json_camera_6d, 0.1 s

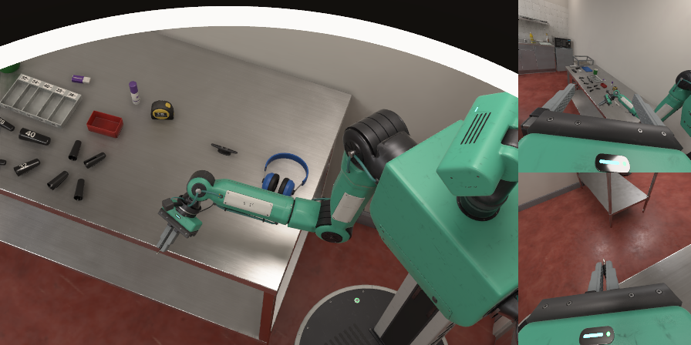R -266 203 1794, -53 80 27, -75 -59 28, 7. L -13 356 1086, -51 -68 53, 86 -44 26, 110. Camera 1750, 3 -50 -86
{"right": {"position": [-0.266, 0.203, 1.794], "rotation": [-0.388, 0.055, -0.920, -0.755, -0.592, 0.283], "gripper": 0.007}, "left": {"position": [-0.013, 0.356, 1.086], "rotation": [-0.056, -0.588, -0.807, 0.859, -0.440, 0.261], "gripper": 0.110}}

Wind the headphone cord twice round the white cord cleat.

{"right": {"position": [-0.317, 0.185, 1.812], "rotation": [-0.435, 0.019, -0.900, -0.689, -0.651, 0.320], "gripper": 0.000}, "left": {"position": [-0.013, 0.356, 1.086], "rotation": [-0.055, -0.589, -0.807, 0.860, -0.439, 0.262], "gripper": 0.110}}
